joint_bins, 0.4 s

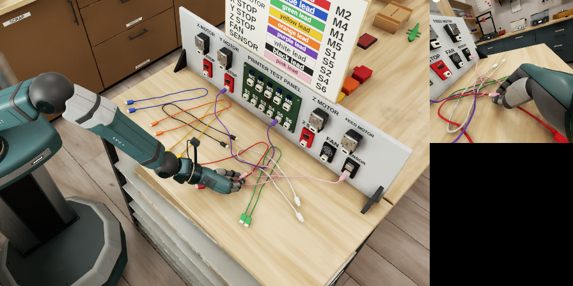R joints -42 55 88 -28 69, 598 528 14, 10 84 -54, 99 -11 0, 1, tips 15 35 125, 16 58 126, 7 44 67. Torso joints 611. Base. Camera 1023 33 1009, -45 42 -78, 69 73 -1

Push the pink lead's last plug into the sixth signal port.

128 135 131 102 142 0 128 128 128 128 128 128 128 128 128 128 128 128 128
